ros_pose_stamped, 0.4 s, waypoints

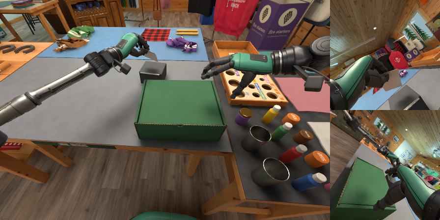R 509 -127 190, 12 45 -89, 23 85 46, 96, tips 15 -12 123, 21 105 124, 4 106 126, -13 107 122, -28 104 102. L 718 150 196, 68 -42 -60, -54 28 -80, 0, tips 15 -43 123, 21 -53 124, 5 -54 124, -12 -50 120, -28 -53 109. Base. Head 6 40. Camera 149 8 470, 66 7 -75, 10 -100 -1
right_pose: {position: {x: 0.5089, y: -0.1267, z: 0.1902}, orientation: {x: 0.128, y: 0.962, z: 0.237, w: 0.031}}
right_gripper: {position: 0.0960}
right_thumb: {thumb_x: 0.0153, thumb_y: -0.0119, thumb_z: 0.1231}
right_index: {index_x: 0.0215, index_y: 0.1054, index_z: 0.1244}
right_middle: {middle_x: 0.0040, middle_y: 0.1064, middle_z: 0.1256}
right_ring: {ring_x: -0.0126, ring_y: 0.1069, ring_z: 0.1217}
right_little: {little_x: -0.0280, little_y: 0.1043, little_z: 0.1023}
left_pose: {position: {x: 0.7178, y: 0.1501, z: 0.1956}, orientation: {x: -0.453, y: 0.772, z: -0.392, w: 0.209}}
left_gripper: {position: 0.0000}
left_thumb: {thumb_x: 0.0154, thumb_y: -0.0432, thumb_z: 0.1227}
left_index: {index_x: 0.0210, index_y: -0.0535, index_z: 0.1244}
left_middle: {middle_x: 0.0047, middle_y: -0.0542, middle_z: 0.1244}
left_ring: {ring_x: -0.0118, ring_y: -0.0502, ring_z: 0.1201}
left_little: {little_x: -0.0281, little_y: -0.0527, little_z: 0.1091}
base: {forward: 0.0000, left: 0.0000, turn_left: 0.000}
head: {pan: 0.097, tilt: 0.701}

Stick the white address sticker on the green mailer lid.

right_pose: {position: {x: 0.5086, y: -0.1265, z: 0.1903}, orientation: {x: 0.128, y: 0.962, z: 0.237, w: 0.031}}
right_thumb: {thumb_x: 0.0147, thumb_y: -0.0118, thumb_z: 0.1233}
right_middle: {middle_x: 0.0039, middle_y: 0.1059, middle_z: 0.1254}
right_ring: {ring_x: -0.0126, ring_y: 0.1061, ring_z: 0.1217}
right_little: {little_x: -0.0282, little_y: 0.1044, little_z: 0.1027}
left_pose: {position: {x: 0.6541, y: 0.1126, z: 0.2309}, orientation: {x: -0.481, y: 0.737, z: -0.425, w: 0.212}}
left_thumb: {thumb_x: 0.0172, thumb_y: -0.0544, thumb_z: 0.1185}
left_index: {index_x: 0.0201, index_y: -0.0425, index_z: 0.1204}
left_middle: {middle_x: 0.0047, middle_y: -0.0472, middle_z: 0.1204}
left_ring: {ring_x: -0.0118, ring_y: -0.0503, ring_z: 0.1201}
left_little: {little_x: -0.0280, little_y: -0.0526, little_z: 0.1091}
base: {forward: 0.0000, left: -0.0001, turn_left: 0.000}
